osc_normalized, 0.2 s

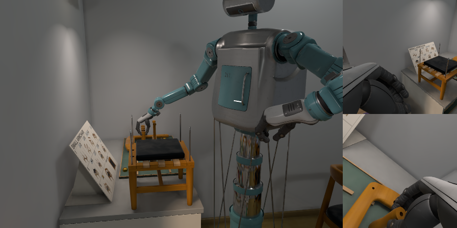R 297 -645 872, 0 0 -100, 85 -52 0, 16, tips 16 30 124, 24 60 125, 6 61 125. L 404 493 1174, -29 -53 -80, -83 55 -6, 8, tips 15 -35 124, 24 -58 125, 6 -59 125. Base. Camera 944 977 1387, -45 -86 -22, -88 47 -1

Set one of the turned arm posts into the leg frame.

[0.000, 0.000, 0.000, 0.000, 0.000, 0.000, 0.98, -0.003, 0.007, 0.000, 0.000, 0.000, 0.000, 0.000, 0.000, 0.000, 0.000, 0.000, 0.000, 0.000, 0.000, 0.000, 0.83, 0.000, 0.000, 0.000, 0.000, 0.000, 0.000, 0.000, 0.000, 0.000, 0.000, 0.000, 0.000]
